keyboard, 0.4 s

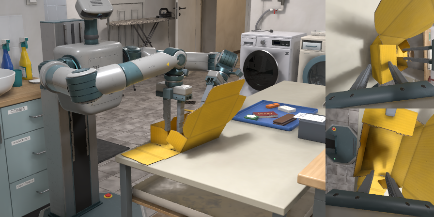R 37 498 1468, 0 100 0, 79 1 -61, 43. L 168 492 1635, -40 76 -51, -47 -65 -60, 63. Base. Camera 570, 0 28 96, 100 0 0

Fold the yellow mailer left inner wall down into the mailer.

R> a30 r26 s17 i2 e5 j2 z80 L> x1
